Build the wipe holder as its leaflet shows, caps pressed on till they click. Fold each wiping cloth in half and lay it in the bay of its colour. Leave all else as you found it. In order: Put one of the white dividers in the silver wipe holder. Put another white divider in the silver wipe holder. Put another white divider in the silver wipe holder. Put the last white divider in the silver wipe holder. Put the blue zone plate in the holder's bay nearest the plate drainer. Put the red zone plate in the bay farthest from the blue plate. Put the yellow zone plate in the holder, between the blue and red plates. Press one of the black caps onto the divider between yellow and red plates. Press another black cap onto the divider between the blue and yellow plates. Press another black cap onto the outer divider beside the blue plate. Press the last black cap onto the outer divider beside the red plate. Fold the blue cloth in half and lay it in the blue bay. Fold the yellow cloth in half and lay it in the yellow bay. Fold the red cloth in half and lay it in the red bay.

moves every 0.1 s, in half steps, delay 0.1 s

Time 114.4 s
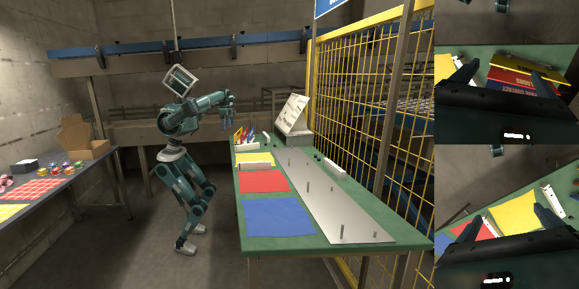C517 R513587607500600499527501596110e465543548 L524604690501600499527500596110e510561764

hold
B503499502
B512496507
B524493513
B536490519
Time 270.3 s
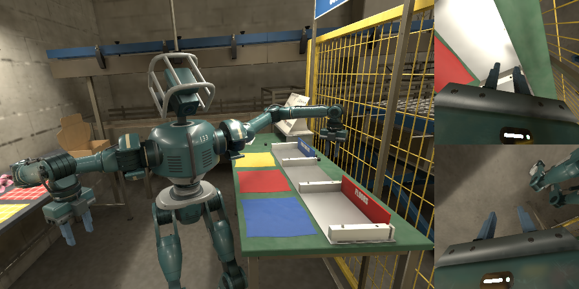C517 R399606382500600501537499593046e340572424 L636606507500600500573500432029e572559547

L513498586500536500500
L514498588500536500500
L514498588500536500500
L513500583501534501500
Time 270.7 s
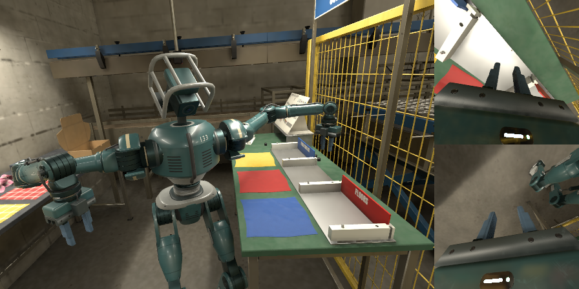C517 R399606382500600501537499593046e340572424 L639606526500600500552500414029e568559551

L510500566501528499500
L507498547501520499500
L504498527500510500500
hold
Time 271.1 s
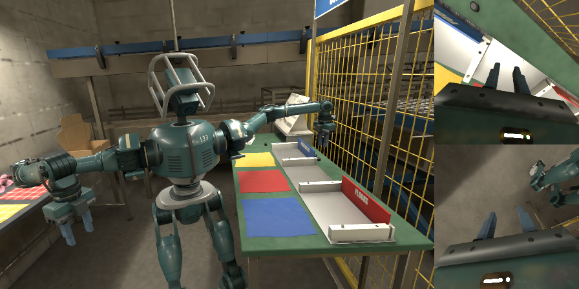C517 R399606382500600501537499593046e340572424 L641606541500600500533500405029e567560552

hold
hold
hold
B499501503
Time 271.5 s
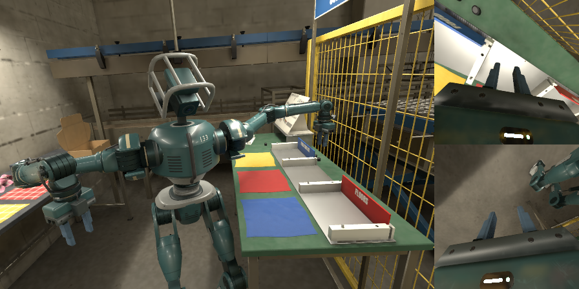C517 R399606382500600501537499593046e340572424 L641606542500600500531500405029e567560552

B498502511
B496505522
B493508534
B490510545
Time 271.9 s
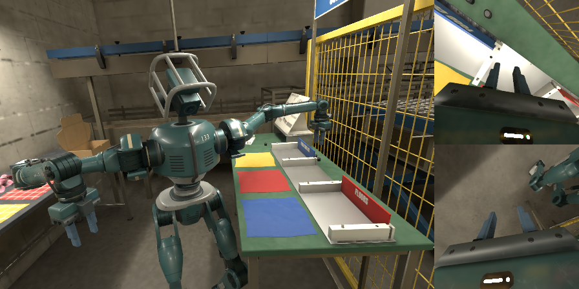C517 R405606380500600501533499594046e342572421 L639606552500600500536500407029e565560557

B489511554
B487513562
B486514568
B485515572
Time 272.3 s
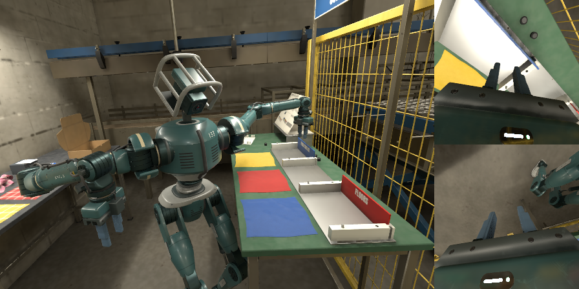C517 R427606379500600501516499599046e357572409 L628606590500600500552500414029e555560579

B484516574
B484516575
B484515574
B485514570
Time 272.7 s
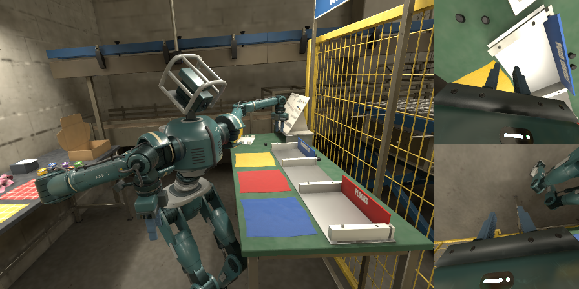C517 R456606384499600501493499600046e381572396 L603606635500600500570500429029e535560607

B487514565
B488512558
B490510550
B492508540
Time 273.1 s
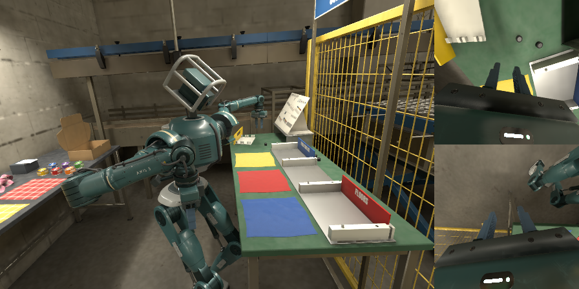C517 R479606392499600501473499596046e404572390 L574606667500600500583500444029e512560628

B494507529
B496504517
B499502508
B503505509
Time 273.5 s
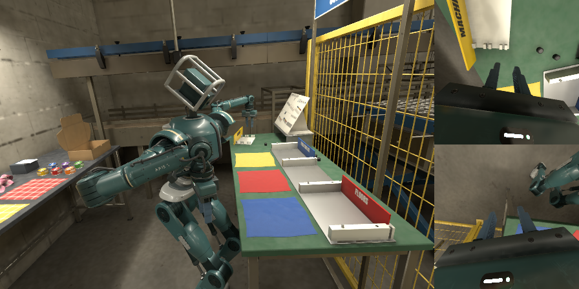C517 R488606397499600500466499594046e415572389 L561606679500600500587500450029e499560636

L501500499501500501500 B506513519
L501504501 B508522531
B510527539
B511529542
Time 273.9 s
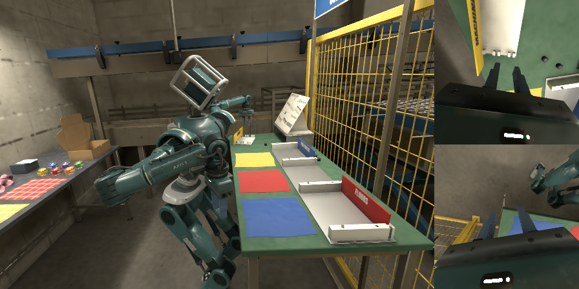C517 R502606404499600501459499591046e427572390 L555606689499600501590501456029e497560641

B510527540
B508522532
B505514521
B502505509
